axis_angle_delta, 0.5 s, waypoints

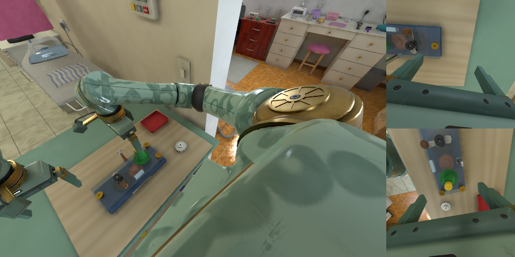R 450 -153 223, 1 1 -100, 100 -2 1, 110. L 456 89 220, -2 1 -100, 21 98 0, 110. Base. Head -53 51. Camera 90 -64 642, 38 -50 -78, -79 -61 0

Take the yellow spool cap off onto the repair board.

right position: 0.0 0.2 0.0; rotation: -1.00 -0.08 0.01 0.2
left position: 0.0 0.3 -0.1; rotation: -0.07 -0.07 1.00 0.5
base: 0.1 -1.0 -0.7
